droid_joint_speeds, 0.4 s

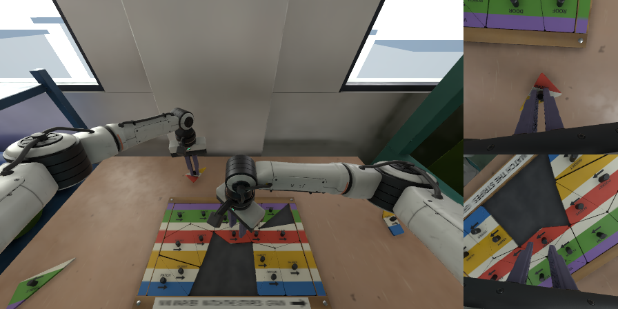R joints 71 18 -87 107 -108 93 135, 361 -18 67, 0 0 -100, 72 69 0, 31. L joints 83 17 -97 52 90 -78 -134, 605 163 57, 1 0 -100, -20 98 0, 11. Torso joints 389. Base. Head 0 42. Camera 154 0 565, 74 0 -67, 0 -100 0

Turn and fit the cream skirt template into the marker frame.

[0.12, 0.59, -0.02, 0.34, 0.12, -0.07, -0.75, 0.75, 0.15, 0.21, -0.09, 0.64, 0.04, -0.03, 1.48, 1.00, -0.004, 0.000, 0.000, 0.000, 0.00, 0.00]
